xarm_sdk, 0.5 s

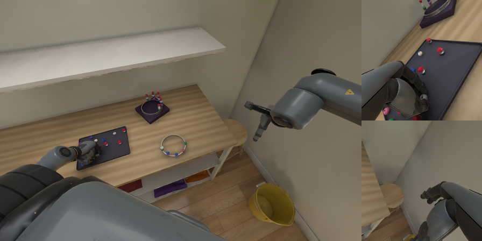R 520 -144 1073, 0 0 -100, 96 -28 0, 96, tips 17 -13 122, 29 106 123, 6 107 125, -18 107 121. L 259 564 801, -2 0 -100, -94 -33 1, 9, tips 16 -34 124, 25 -59 125, 6 -59 125, -13 -40 64. Camera 121 27 1500, 58 23 -78, 36 -93 0
right.set_servo_cartesian([520.0, -144.5, 1073.1, -179.9, -0.1, 73.9])
right.set_gripper_position(850)
right.move_thumb(16.9, -12.7, 121.9)
right.move_index(29.1, 106.0, 123.5)
right.move_middle(5.6, 107.0, 124.6)
right.move_ring(-18.0, 106.8, 121.1)
left.set_servo_cartesian([258.6, 563.9, 800.8, 179.2, 0.4, -70.7])
left.set_gripper_position(76)
left.move_thumb(16.3, -34.2, 124.0)
left.move_index(24.6, -59.4, 125.0)
left.move_middle(5.6, -59.0, 125.0)
left.move_ring(-13.2, -40.2, 63.9)

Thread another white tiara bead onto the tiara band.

right.set_servo_cartesian([520.0, -144.2, 1073.5, -179.9, -0.1, 73.9])
left.set_servo_cartesian([255.1, 564.6, 799.9, 179.1, 0.3, -70.7])
left.set_gripper_position(0)
left.move_thumb(17.3, -41.7, 122.4)
left.move_index(24.6, -55.2, 124.0)
left.move_middle(5.6, -55.4, 124.0)
left.move_ring(-13.2, -40.7, 60.3)
